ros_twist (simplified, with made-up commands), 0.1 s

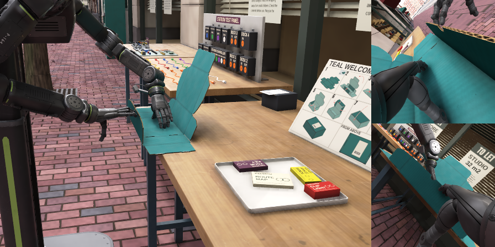R 250 -76 822, 47 18 -86, 81 31 50, 81, tips 13 -31 89, 17 110 90, 1 113 90, -10 111 88, -26 105 70. L 407 28 798, 1 -3 -100, -8 100 -3, 81, tips 13 31 89, 17 -111 90, 4 -109 92, -10 -111 88, -26 -105 69. Base. Camera 156 -1387 1236, 24 93 -29, 97 -25 1

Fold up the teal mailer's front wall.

right_twist: {linear: {x: -0.071, y: -0.028, z: -0.016}, angular: {x: -0.06, y: 0.11, z: 0.16}}
right_gripper: {position: 0.081}
right_thumb: {thumb_x: 0.000, thumb_y: 0.000, thumb_z: 0.000}
right_index: {index_x: 0.000, index_y: 0.000, index_z: 0.000}
right_middle: {middle_x: 0.009, middle_y: -0.009, middle_z: 0.005}
right_ring: {ring_x: 0.000, ring_y: 0.000, ring_z: 0.000}
right_little: {little_x: 0.000, little_y: 0.000, little_z: 0.000}
left_twist: {linear: {x: 0.000, y: 0.000, z: 0.000}, angular: {x: 0.00, y: 0.00, z: 0.00}}
left_gripper: {position: 0.081}
left_thumb: {thumb_x: 0.000, thumb_y: 0.000, thumb_z: 0.000}
left_index: {index_x: 0.000, index_y: 0.000, index_z: 0.000}
left_middle: {middle_x: 0.002, middle_y: -0.012, middle_z: -0.002}
left_ring: {ring_x: 0.000, ring_y: 0.000, ring_z: 0.000}
left_little: {little_x: 0.000, little_y: 0.000, little_z: 0.000}
cmd_vel: {linear: {x: 0.000, y: 0.000}, angular: {z: 0.00}}
